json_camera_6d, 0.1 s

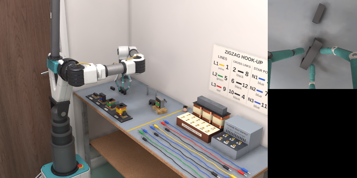R -82 -5 2406, -1 91 42, 84 -22 50, 44, tips 0 -28 199, 24 14 199, -25 14 200. Base. Camera 1837, 0 -91 -42
{"arm": {"position": [-0.082, -0.005, 2.406], "rotation": [-0.549, -0.355, 0.757, 0.836, -0.222, 0.502], "gripper": 0.044, "thumb": [0.000, -0.028, 0.199], "index": [0.024, 0.014, 0.199], "middle": [-0.025, 0.014, 0.200]}, "base": [0.000, 0.000, 0.000]}

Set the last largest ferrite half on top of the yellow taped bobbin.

{"arm": {"position": [-0.082, -0.005, 2.406], "rotation": [-0.549, -0.354, 0.757, 0.836, -0.222, 0.502], "gripper": 0.041, "thumb": [0.000, -0.027, 0.200], "index": [0.022, 0.013, 0.199], "middle": [-0.022, 0.012, 0.200]}, "base": [0.000, 0.000, 0.000]}
